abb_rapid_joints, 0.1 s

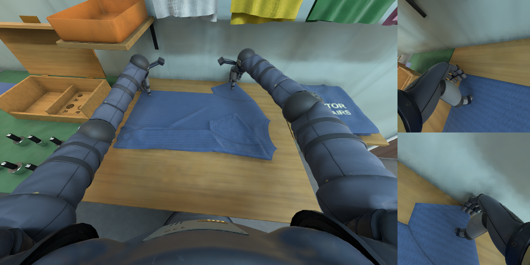R joints 77 18 -68 39 49 -58 32, 791 -229 830, 2 0 -100, 99 -14 2, 49, tips 15 15 124, 21 79 125, 4 79 125, -13 80 122, -28 81 109. L joints 63 14 -38 53 9 -82 54, 752 256 829, 2 2 -100, -80 -60 -2, 49, tips 15 -15 124, 21 -79 125, 4 -79 125, -13 -80 122, -28 -81 110. Torso joints 591. Base. Head -3 54. Camera 123 -4 1292, 58 -3 -81, -5 -100 0
T_ROB_R: MoveAbsJ [76.5,18.2,-67.8,39.5,49.2,-57.7,32.2], vmax, fine, tool0;
T_ROB_R: g_MoveTo 49.2;
T_ROB_R: Set_thumb [14.6,14.9,124.3];
T_ROB_R: Set_index [21.1,79.0,125.0];
T_ROB_R: Set_middle [3.8,79.4,125.2];
T_ROB_R: Set_ring [-12.5,79.7,121.7];
T_ROB_R: Set_little [-28.0,81.2,109.2];
T_ROB_L: MoveAbsJ [63.2,14.1,-37.8,53.2,9.4,-82.2,54.5], vmax, fine, tool0;
T_ROB_L: g_MoveTo 48.7;
T_ROB_L: Set_thumb [14.5,-15.1,124.2];
T_ROB_L: Set_index [21.2,-78.7,125.2];
T_ROB_L: Set_middle [3.7,-78.8,125.0];
T_ROB_L: Set_ring [-12.8,-79.6,121.6];
T_ROB_L: Set_little [-27.9,-81.2,109.6];
Set_torso [590.9];
Set_base [0.0,0.0,0.0];
Set_head [-2.8,54.5];

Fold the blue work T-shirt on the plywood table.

T_ROB_R: MoveAbsJ [76.4,18.1,-67.8,39.2,49.1,-57.4,32.2], vmax, fine, tool0;
T_ROB_R: g_MoveTo 49.5;
T_ROB_R: Set_thumb [14.7,15.5,124.3];
T_ROB_R: Set_index [21.1,78.7,125.1];
T_ROB_R: Set_middle [3.8,79.1,125.2];
T_ROB_R: Set_ring [-12.5,79.5,121.7];
T_ROB_R: Set_little [-27.9,80.6,109.2];
T_ROB_L: MoveAbsJ [63.1,14.1,-37.8,52.9,9.3,-81.9,54.5], vmax, fine, tool0;
T_ROB_L: g_MoveTo 48.9;
T_ROB_L: Set_thumb [14.6,-15.3,124.2];
T_ROB_L: Set_index [21.1,-78.5,125.2];
T_ROB_L: Set_middle [3.7,-78.5,125.0];
T_ROB_L: Set_ring [-12.7,-79.0,121.7];
T_ROB_L: Set_little [-27.8,-81.0,109.5];
Set_head [-2.7,54.5];
